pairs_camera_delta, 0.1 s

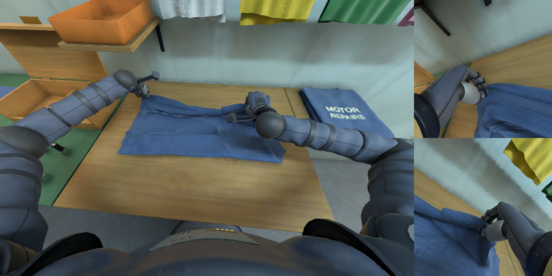R 170 -124 574, 5 8 100, 8 -99 7, 0, tips 16 42 122, 21 58 125, 4 57 124, -13 53 122, -28 55 109. L -299 -212 696, 2 41 91, 34 85 -39, 0, tips 16 -42 122, 21 -57 125, 4 -56 124, -12 -52 122, -27 -54 110. Base. Head -3 54. Camera 1291, 0 -58 -81

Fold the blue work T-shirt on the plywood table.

R: position x=+3 y=-29 z=+5 rotation rx=-0.5 ry=+0.0 rz=+0.0 grip=-1 thumb thumb_x=+1 thumb_y=+7 thumb_z=-3 index index_x=+0 index_y=-6 index_z=-2 middle middle_x=+0 middle_y=-1 middle_z=+0 little little_x=+0 little_y=+0 little_z=+0 | L: position x=-4 y=-12 z=-2 rotation rx=+4.5 ry=+0.2 rz=-0.2 grip=+1 thumb thumb_x=+1 thumb_y=-7 thumb_z=-2 index index_x=+0 index_y=+7 index_z=-3 middle middle_x=+0 middle_y=+2 middle_z=-1 ring ring_x=+0 ring_y=+0 ring_z=+0 little little_x=+0 little_y=-1 little_z=+0 | base forward=+0 left=+0 turn_left=+0.0 | head pan=+0.1 tilt=+0.0
